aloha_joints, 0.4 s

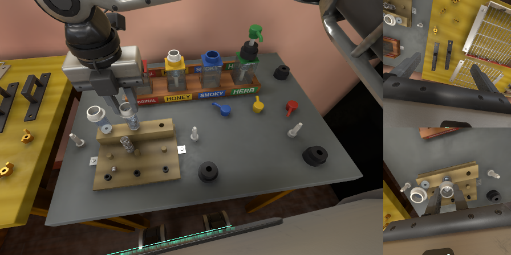R joints 102 1 -97 90 102 -83 90, 377 75 925, 0 0 -100, -6 -100 0, 26. L joints -24 127 37 89 123 -97 20, 412 372 1106, 0 0 -100, 0 100 0, 110. Torso joints 349. Base. Head -11 56. Camera 110 -14 1209, 55 -11 -83, -20 -98 0
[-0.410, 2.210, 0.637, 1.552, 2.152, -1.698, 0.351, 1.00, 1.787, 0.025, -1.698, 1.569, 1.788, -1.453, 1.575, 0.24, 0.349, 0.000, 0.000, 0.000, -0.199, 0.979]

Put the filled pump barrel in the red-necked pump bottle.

[-0.411, 2.210, 0.637, 1.553, 2.152, -1.698, 0.351, 1.00, 1.888, 0.024, -1.595, 1.469, 1.886, -1.587, 1.502, 0.19, 0.349, 0.000, 0.000, 0.000, -0.199, 0.979]
